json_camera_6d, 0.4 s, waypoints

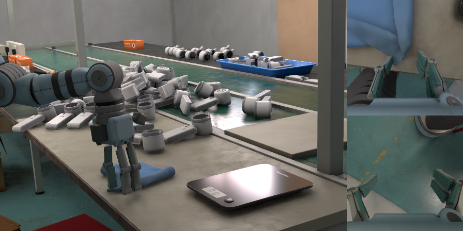R -328 195 567, 6 97 23, 29 -23 93, 120. L -113 144 1119, 13 98 15, 66 3 -75, 58. Camera 1163, -6 -97 -23
{"right": {"position": [-0.328, 0.195, 0.567], "rotation": [-0.954, -0.011, 0.298, 0.293, -0.235, 0.927], "gripper": 0.120}, "left": {"position": [-0.113, 0.144, 1.119], "rotation": [0.740, -0.198, 0.643, 0.660, 0.032, -0.750], "gripper": 0.058}}

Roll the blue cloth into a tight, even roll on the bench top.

{"right": {"position": [-0.328, 0.195, 0.566], "rotation": [-0.954, -0.012, 0.299, 0.293, -0.236, 0.927], "gripper": 0.120}, "left": {"position": [-0.100, 0.155, 1.070], "rotation": [0.602, -0.220, 0.767, 0.786, -0.007, -0.619], "gripper": 0.058}}
